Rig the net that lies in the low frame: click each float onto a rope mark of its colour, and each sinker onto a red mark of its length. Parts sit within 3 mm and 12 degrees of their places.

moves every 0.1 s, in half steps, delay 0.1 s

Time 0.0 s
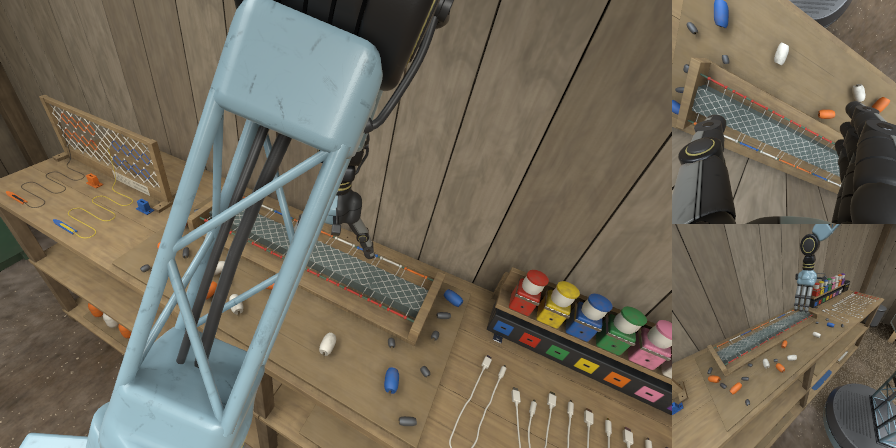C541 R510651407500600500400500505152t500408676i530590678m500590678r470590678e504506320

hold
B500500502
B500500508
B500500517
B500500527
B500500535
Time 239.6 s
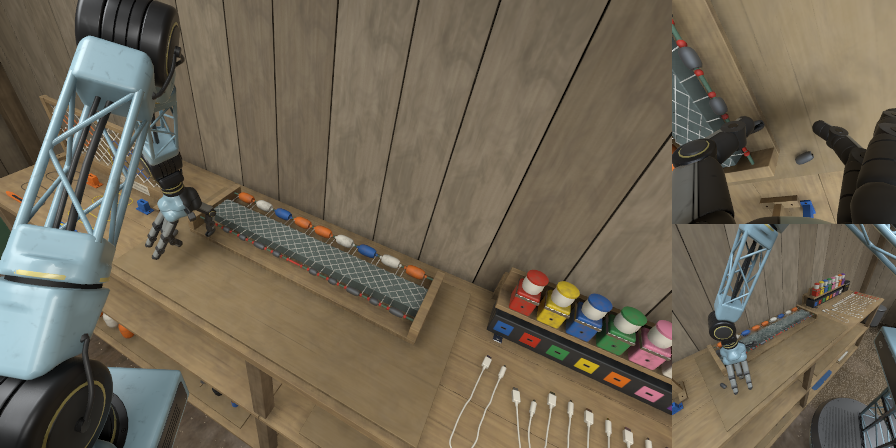C541 R405698465511599508423514437080t500447676i530624658m500550678r470625657e431538396

R503480514498426483500
R505492513497424481500
R504498512498424479500
R501500511497424477500
R502500512495426478500
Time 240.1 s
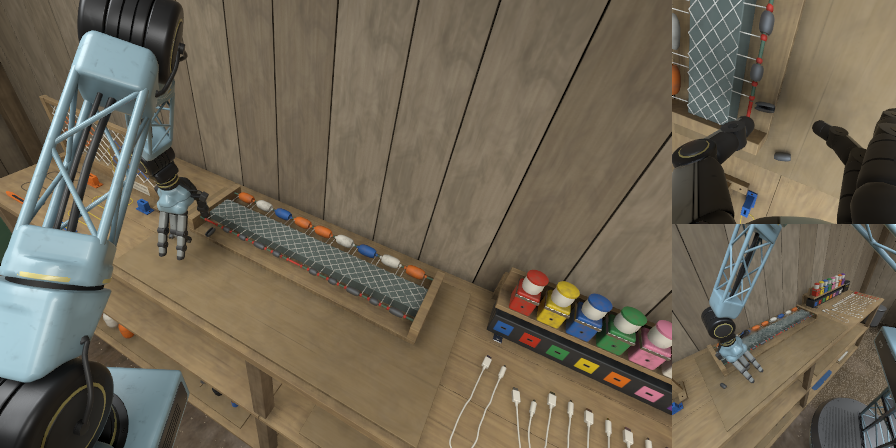C541 R406692469520597517487520403080t500447676i530624658m500550678r470625657e432536394

R505500513494428476500
R505500513493430474500
R502500512493436474500
R503500510495444478500
R504500507496458484500
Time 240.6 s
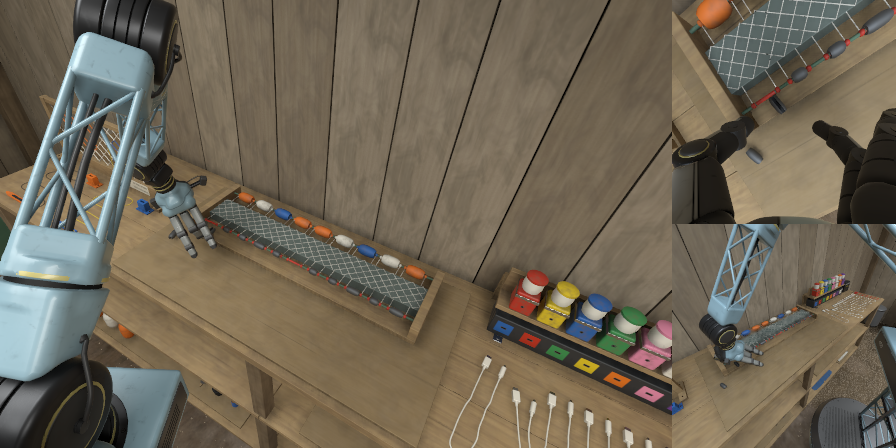C541 R407693472526593525546511412080t500447676i530624658m500550678r470625657e431537395

R500500504496474488500
R499500503498486492500e502504504
hold
hold
hold
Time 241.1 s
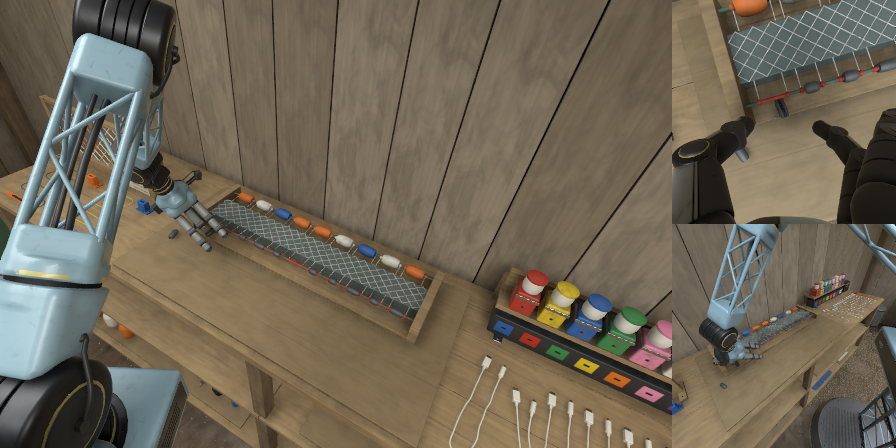C541 R407693473529591529566503425080t500447676i530624658m500550678r470625657e430538396

R500500500500500500500
hold
Rt500502500i500501499m500498500
R500500500501496502500t500505500m500495500
R502502499501492502500t500509500m500491500
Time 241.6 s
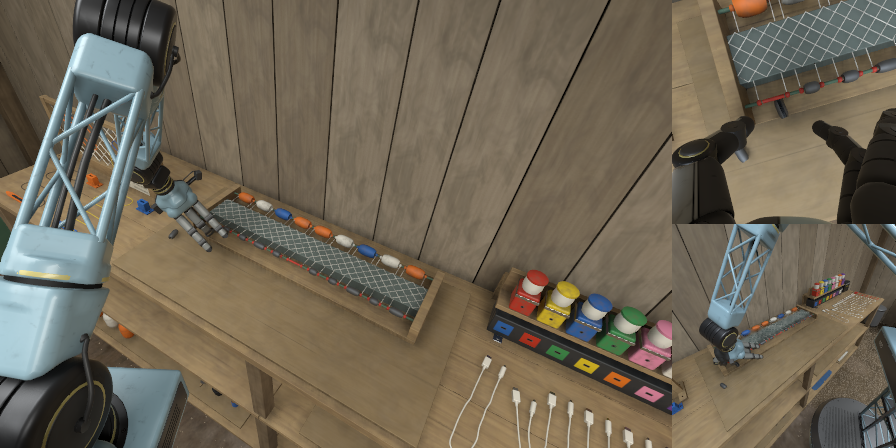C541 R407693473528591529567503426077t500448676i530623659m500549678r470625657e430538396

R503502496501490502500t500511500m500489500
R503504496501488502500t500512500m500489500
R502502499501488502500t500512500m500488500
R502502499501490502500t500512500m500488500
R502504499501494502500t500512500m500489500
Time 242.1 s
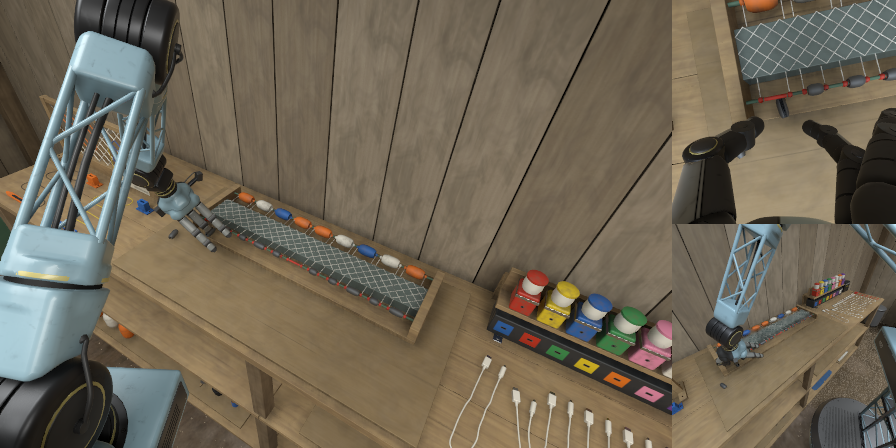C541 R408693473524591533574505432045t500464676i530623659m500532678r470625657e432537395

R503508501t500509498i500501499m500487497r500498502
R502508504t500501500i500502498m500499500r500501500
R502510504t500501500m500500501
R502508504t500505499i500502498m500493498r500499501
R504508503t500518494i500499501m500473489r500496504
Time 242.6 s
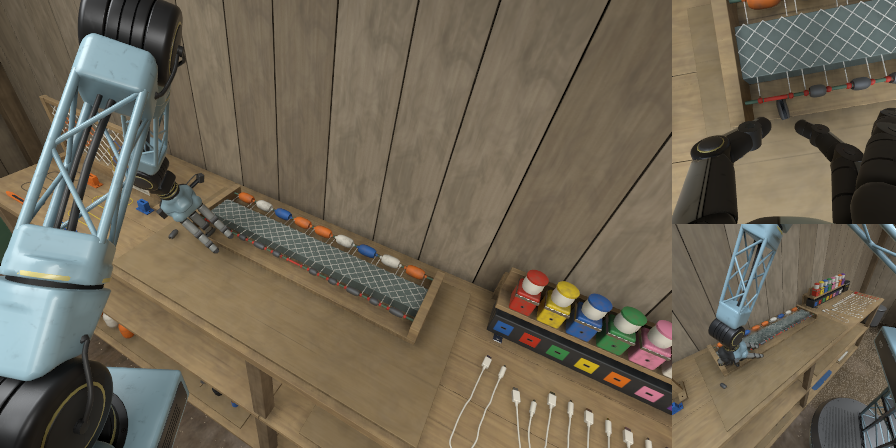C541 R408695473523591533574505433031t500471675i530622660m500525678r470625657e432538395

R504508503t500501500i500503497m500501500r500501499
R504510503t500497502i500504496r500502498
R502510504m500516506
R502508504i500505496
R502506504i500503497
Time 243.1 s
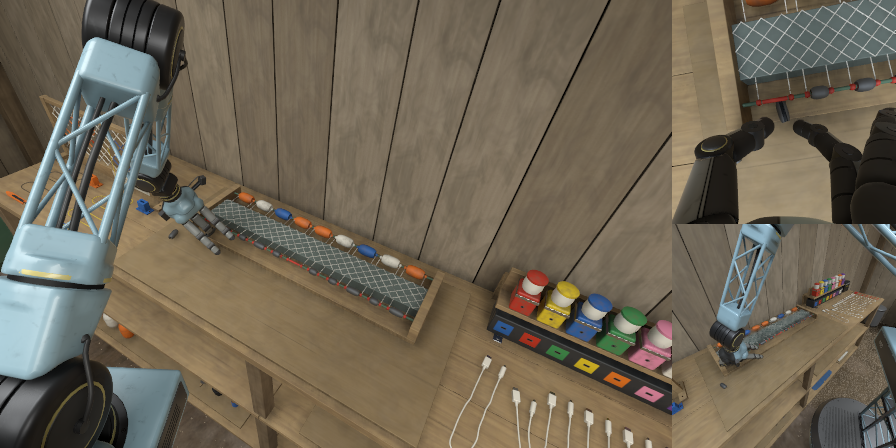C541 R409698474523591533574505433027t500474676i530622660m500524678r470625657e432540397

R503504501i500503497
hold
R500500500
hold
hold
R502508504502498499500
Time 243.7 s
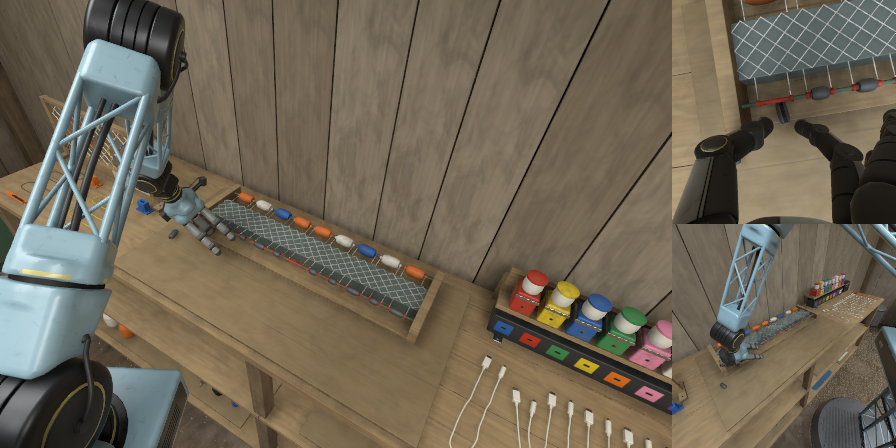C541 R409699475523591533574505433028t500473676i530625657m500525678r470625657e432540397

R506516506502496499500
R507522508499496498500
R506524511
R506526511500498500500
R507526508
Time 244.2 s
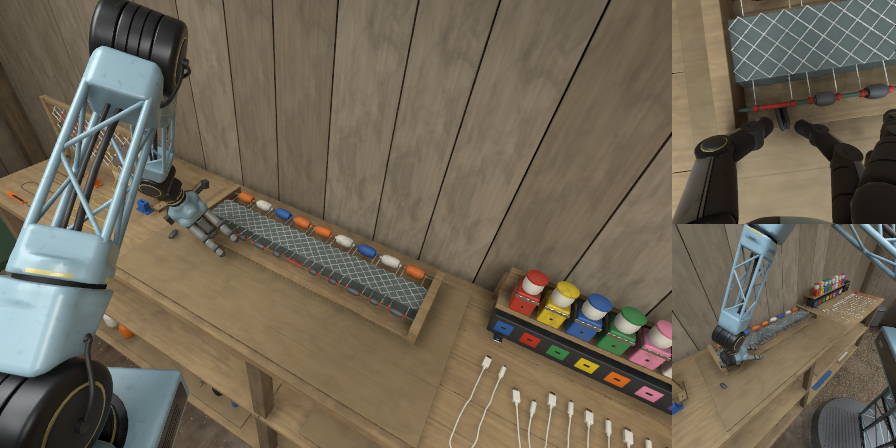C541 R410704477523591534576505435028t500473676i530625657m500525678r470625657e432545400

R506516506
R502510504
R499506503t500499500
hold
hold
Rt500498500
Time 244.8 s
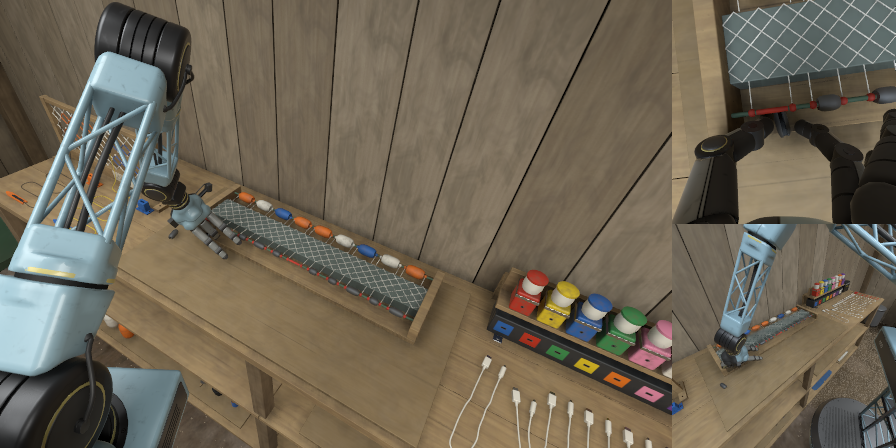C541 R412706478522591535576506435028t500474676i530625657m500525678r470625657e432546401

hold
Rt500503500m500497500
Rt500507500m500494500
Rt500510500m500490500
Rt500503499i500499501m500495499r500498501
R500502500t500505498i500493506m500491497r500494505
Rt500507497m500487495r500493506
